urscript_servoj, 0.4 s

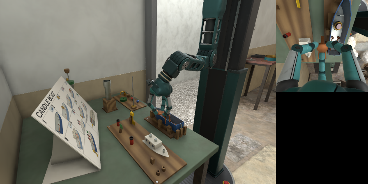R joints -9 -6 109 -25 -72 -139, 400 4 120, 0 0 -100, -86 52 0, 28, tips 0 -21 152, 20 11 153, -20 12 152. Torso joints 836. Base. Camera 811 435 460, -52 -77 -38, -82 57 -3
servoj([-0.1508, -0.1067, 1.9009, -0.4436, -1.2501, -2.4246])
rq_move(206)
set_thumb([0.000, -0.021, 0.152])
set_index([0.020, 0.011, 0.153])
set_middle([-0.020, 0.012, 0.152])
set_torso([0.836])
set_base([0.000, 0.000, 0.0000])

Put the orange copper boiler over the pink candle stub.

servoj([0.0113, -0.2762, 2.0087, -0.3755, -1.1348, -2.5449])
rq_move(231)
set_thumb([0.000, -0.015, 0.151])
set_index([0.012, 0.006, 0.150])
set_middle([-0.013, 0.008, 0.149])
